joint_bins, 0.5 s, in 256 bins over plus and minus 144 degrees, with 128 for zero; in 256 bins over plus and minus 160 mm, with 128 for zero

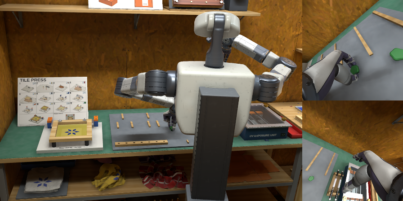R joints 91 33 -67 97 -119 95 -124, 612 -125 405, 0 0 -100, 100 0 0, 96, tips 15 -12 123, 21 106 124, 4 106 125, -13 107 122, -28 104 102. L joints 67 32 -101 99 27 -75 101, 551 125 35, 0 0 -100, -96 -29 0, 28, tips 14 -24 124, 24 -67 126, 6 -67 125, -10 -40 60, -21 -40 55. Torso joints 822. Base. Camera -1201 210 869, 93 3 -36, 4 -100 4

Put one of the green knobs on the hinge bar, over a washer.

128 128 128 128 128 128 128 255 128 128 128 128 128 128 128 128 128 128 128 128 128 128 128 129 129 129 130 130 126 127 37 128 127 128 128 129 128 128 129 127 127 127 126 127 126 125 128 128 128 128
